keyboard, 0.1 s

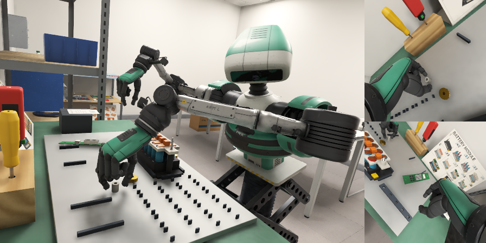R -188 166 891, 0 100 1, -61 1 -79, 14, tips 15 27 124, 16 67 125, 7 44 74, -10 40 66, -21 39 60. L -118 278 481, 0 100 0, 85 0 52, 16, tips 15 -25 125, 15 -67 125, 6 -44 75, -10 -40 66, -21 -39 60. Base. Camera 313, 3 24 97, 99 -13 0

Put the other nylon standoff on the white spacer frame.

L> f1
